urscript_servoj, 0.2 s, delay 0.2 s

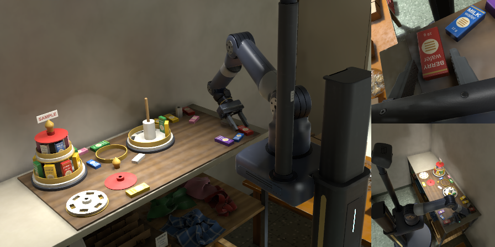R joints 12 75 57 -7 101 -7, 443 -111 28, -80 5 -60, 5 100 1, 50. Torso joints 588. Base. Camera -925 1080 890, 76 -50 -42, -57 -82 -6
servoj([0.2135, 1.3003, 1.0012, -0.1254, 1.7580, -0.1235])
rq_move(139)
set_torso([0.588])
set_base([0.000, 0.000, 0.0000])

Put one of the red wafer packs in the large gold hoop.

servoj([0.2167, 1.3020, 0.9971, -0.1213, 1.7620, -0.1195])
rq_move(183)
